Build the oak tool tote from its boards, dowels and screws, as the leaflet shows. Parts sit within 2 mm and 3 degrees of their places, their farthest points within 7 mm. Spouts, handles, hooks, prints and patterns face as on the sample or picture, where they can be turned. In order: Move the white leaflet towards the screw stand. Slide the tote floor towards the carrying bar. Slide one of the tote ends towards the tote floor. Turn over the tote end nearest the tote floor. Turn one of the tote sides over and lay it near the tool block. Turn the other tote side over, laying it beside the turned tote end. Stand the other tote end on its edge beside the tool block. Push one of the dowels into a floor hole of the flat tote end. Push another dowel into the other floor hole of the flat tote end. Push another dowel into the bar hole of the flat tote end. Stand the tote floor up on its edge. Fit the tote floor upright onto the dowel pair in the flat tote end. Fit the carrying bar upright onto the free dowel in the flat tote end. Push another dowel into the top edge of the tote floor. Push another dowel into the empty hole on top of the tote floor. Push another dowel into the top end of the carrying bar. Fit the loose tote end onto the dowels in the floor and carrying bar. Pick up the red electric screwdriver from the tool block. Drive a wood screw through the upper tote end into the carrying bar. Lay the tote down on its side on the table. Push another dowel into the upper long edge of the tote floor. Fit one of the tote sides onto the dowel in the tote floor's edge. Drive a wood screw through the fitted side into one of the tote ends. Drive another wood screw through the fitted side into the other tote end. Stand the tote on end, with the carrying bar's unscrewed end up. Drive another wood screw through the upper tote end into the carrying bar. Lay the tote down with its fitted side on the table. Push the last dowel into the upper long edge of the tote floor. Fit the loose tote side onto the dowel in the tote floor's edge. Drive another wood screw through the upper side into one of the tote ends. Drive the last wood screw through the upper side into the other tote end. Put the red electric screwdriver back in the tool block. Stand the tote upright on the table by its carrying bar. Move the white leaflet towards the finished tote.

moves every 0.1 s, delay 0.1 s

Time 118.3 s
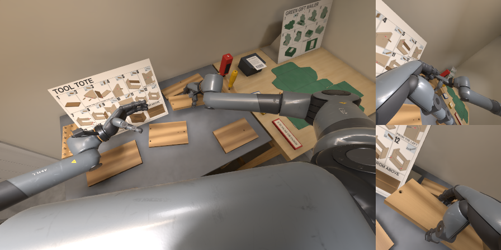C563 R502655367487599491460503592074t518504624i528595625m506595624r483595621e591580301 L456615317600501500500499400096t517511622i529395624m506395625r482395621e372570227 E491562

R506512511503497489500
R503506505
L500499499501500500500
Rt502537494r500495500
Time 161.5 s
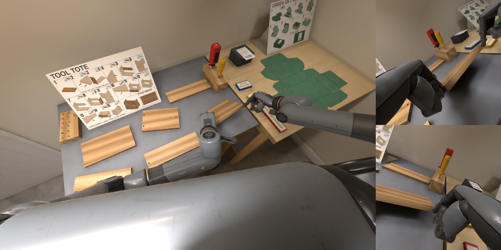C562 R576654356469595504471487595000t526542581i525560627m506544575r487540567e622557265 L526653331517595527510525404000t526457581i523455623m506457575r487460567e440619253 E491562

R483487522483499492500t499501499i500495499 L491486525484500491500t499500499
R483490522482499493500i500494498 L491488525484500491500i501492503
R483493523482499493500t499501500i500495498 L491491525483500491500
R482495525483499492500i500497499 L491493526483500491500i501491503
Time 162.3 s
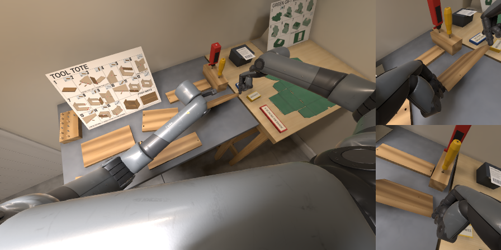C563 R568647375491590457474539588000t524543581i523546624m506544575r487540567e607567292 L517647350539590481510475404000t525457581i524452624m506457575r487460567e444613266 E491562

hold
Li500495502
L505497499
Li500495502
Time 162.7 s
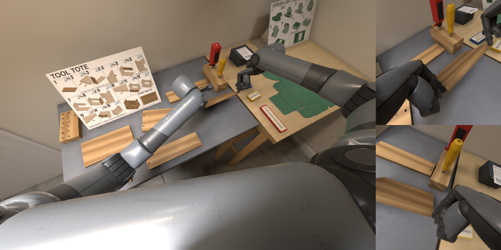C562 R567647376492589455474542587000t524543581i523547624m506544575r487540567e605568295 L516647351540589478509472404000t523456581i524452624m506457575r487460567e444612267 E491562

Li500495502
hold
Li501494502
R495500499499500500500 L504497501500500499500
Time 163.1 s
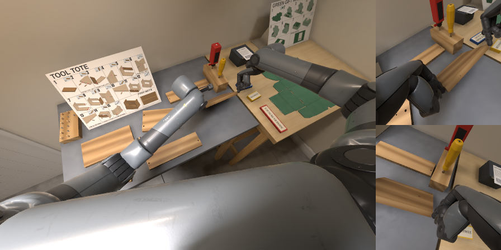C563 R567647376492589455474542587000t524543581i523547624m506544575r487540567e605568294 L516647351541589478509472404000t523456581i523453624m506457575r487460567e444612267 E491562

R493499504495500499500 L501496505496500497500
R490497509492499497500 L499494510493500495500
R488497512490499496500 L497495514491500494500
R488498513490500496500 L497495515491500494500
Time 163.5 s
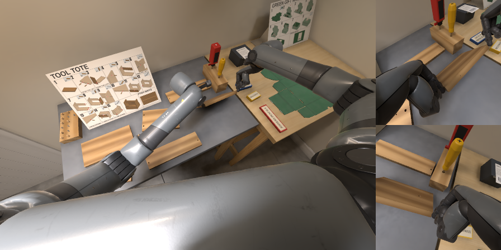C562 R566646378495586450475548584000t524543581i523547624m506544575r487540567e601569299 L515646353543586473509467406000t523456581i523453624m506457575r487460567e445611270 E491562

R489499512490500496500i500501500 L497496514491501494500
R489499512490500496500 L497496513490501495500
R489500513490500495500 L497497513490500495500
R489501514490499495500 L497498515491500494500
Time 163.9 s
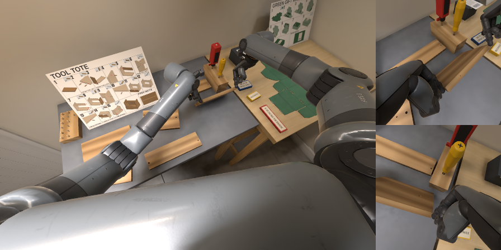C562 R563644383500578438479561576000t524543581i523545623m506544575r487540567e587570309 L513645358549578461505453412000t523456581i523453624m506457575r487460567e447606276 E491562

R488502512492499496500 L496499515491500494500
R491502507495500498500 L496500515491500495500
R495503502498500499500 L500499510494500496500
L504498504
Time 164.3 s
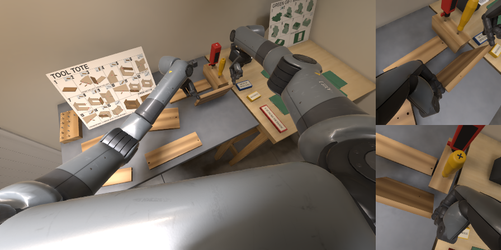C562 R561643387504571429482570569000t523542581i523543622m506544575r487540567e564568319 L510644364554569451502441419000t523456581i523453624m506457575r487460567e449600284 E491562

hold
Ri500506502
Ri501506502
R496503500i501507502 L503500501
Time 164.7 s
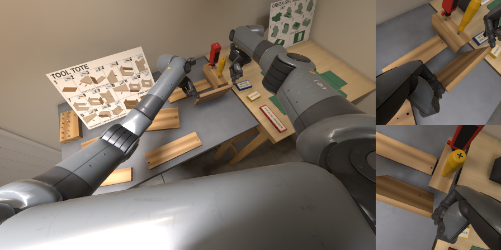C562 R561643387504570429482570569000t523542581i523544622m506544575r487540567e562568320 L509644364554567450501439421000t523456581i523453624m506457575r487460567e448599285 E491562

R497503499 L504500499 B502500500
R498504495i501508502 L506499496 B505500500
R498504493 L506499495 B507500500
R498504492i501509502 L506499494 B509500500
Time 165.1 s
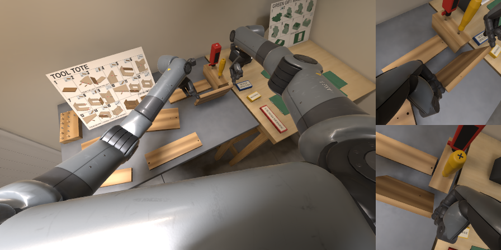C562 R561643386505571429483570569000t523542581i523544623m506544575r487540567e568569318 L510644363555567450501439420000t523456581i523453624m506457575r487460567e449600284 E491562

R498504490 L505500491 B511500500
R498504488i501510503 L506500489i501494501 B513500500
R499504486 L506500488 B514500500
R499504485i501511503 L507499487i501493502 B515500500
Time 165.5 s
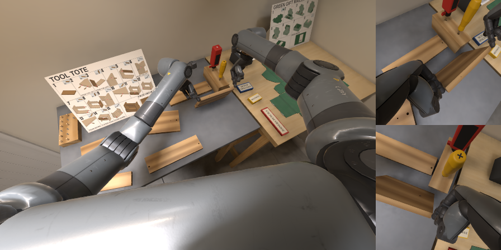C562 R562643382505571429483570569000t523542581i523544623m506544575r487540567e579570314 L511644359555567450501440420000t523456581i523453623m506457575r487460567e448603280 E491562

R499504484i501512503 L506499486500500500500i501490503 B516500500
R499504484t500502499i501512503 L506500486i501491503 B516500500
R499504484i501513503 L506500487i500498501 B516500500
R499504484i501513503 L507500487i500499501 B515500500
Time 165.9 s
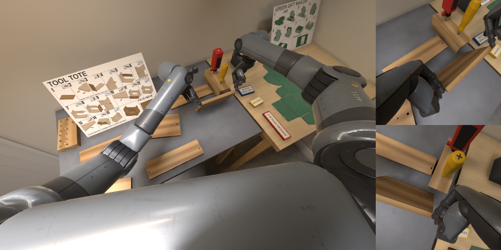C562 R563643376505571429483570569000t523542581i523544623m506544575r487540567e588570309 L511644352555567450501440420000t523456581i523453622m506457575r487460567e447607275 E491562

R499505485i501514503 L507500487i500501500 B514500500
R499505486i501514504 L506499488 B513500500
R498504486i501515504e511496493 L505499489i500498501 B512500500
R498501489i501512502 L504499490i500498501 B511500500
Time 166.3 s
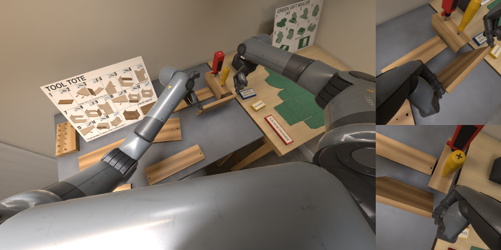C562 R563644369505571429482570569000t523543581i524549625m506544575r487540567e594569304 L513644346555567450501440420000t523456581i523457621m506457575r487460567e446611270 E491562

R498501490 L504499491i500499501 B509500500
R498501492i501509502 L504498493 B506500500
R497501495 L503498496i500501500 B504500500
R497501496 Li500502499
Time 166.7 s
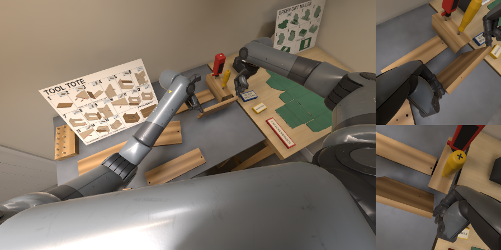C563 R564644365505570429483570569000t523544580i524553626m506544575r487540567e598568301 L513644342555567450501439420000t523456581i523458621m506457575r487460567e446612267 E491562

Ri501507501 L502499499
hold
Ri501506501
hold
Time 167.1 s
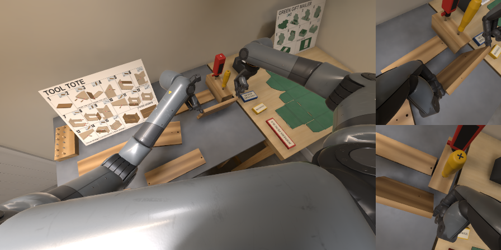C563 R564644365505570429483570569000t523544580i524553626m506544575r487540567e598568301 L513644342555567450501439420000t523456581i523460620m506457575r487460567e446613267 E491562

Ri500505501
Ri500504501 Li500501500
Ri500504500
Ri500503500
hold
Ri500502500 Li500500499
R496500501499500500500i500502500 L503499501i500499500
R494500502498500499500i500502500 L504499501
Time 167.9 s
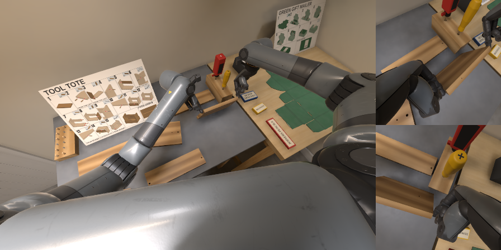C563 R564644365505570429483570569000t523544580i524551625m506544575r487540567e598568301 L513644342555567450501439420000t523457581i523461620m506457575r487460567e446613267 E491562

R493500503497500499500i500502500 L504499502
R492500503497500499500 L503499502500500500500
Ri500502500 L504499501
hold
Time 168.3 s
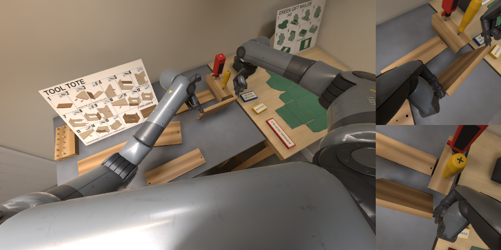C563 R563644366506568427485573566000t523544580i524550625m506544575r487540567e595569304 L513645343554567450501439421000t523456581i523464618m506457575r487460567e446612267 E491562

hold
R496500499499499500500 L504498501500500499500
R494502503496499499500 L502500504497500498500i500495503
R491503507494500498500 L499501509494500497500i500494503
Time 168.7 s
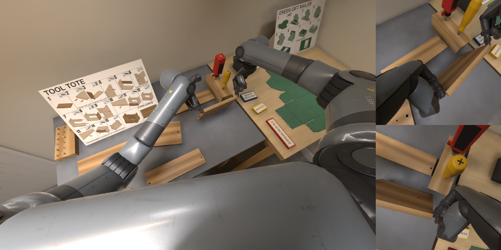C562 R563644367507567426485574566000t523544580i524550625m506544575r487540567e594569305 L513645343554567449501439421000t523456581i523464618m506457575r487460567e446612267 E491562

R490504510492500497500 L497502512492500496500
R490505511491500496500 L497504512492500495500
R491507511492500496500 L498504512492500495500
R492507510493500496500 L498504511492500496500
